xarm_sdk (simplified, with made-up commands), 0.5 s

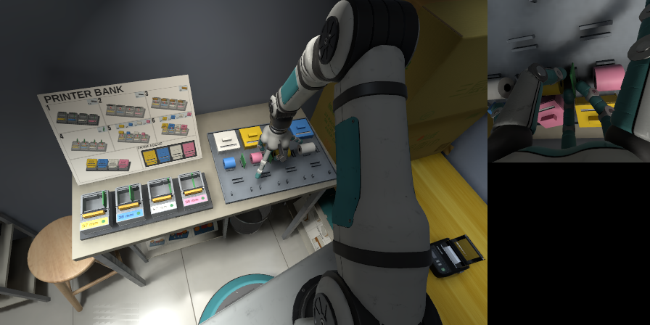R 539 -259 44, -1 -7 -100, 97 22 -3, 23, tips 0 -19 147, 113 -37 129, 11 16 147, -12 17 147, -113 -37 129. Base. Camera 148 174 815, 44 -34 -83, -49 -87 10
arm.set_servo_cartesian([539.4, -258.6, 44.1, -178.4, 3.5, 103.0])
arm.set_gripper_position(126)
arm.move_thumb(0.0, -19.3, 146.9)
arm.move_index(112.6, -36.7, 129.2)
arm.move_middle(11.3, 16.0, 146.9)
arm.move_ring(-11.6, 16.6, 146.6)
arm.move_little(-112.6, -36.6, 129.4)
base.move(0.0, 0.0, 0.0)

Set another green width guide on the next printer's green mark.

arm.set_servo_cartesian([539.6, -258.9, 43.2, -178.5, 3.6, 103.1])
arm.set_gripper_position(39)
arm.move_thumb(0.0, -7.4, 146.1)
arm.move_index(112.4, -36.8, 129.5)
arm.move_middle(8.9, 12.7, 146.8)
arm.move_ring(-6.5, 8.5, 146.6)
arm.move_little(-112.1, -36.3, 129.8)
base.move(-0.2, 0.1, 0.0)
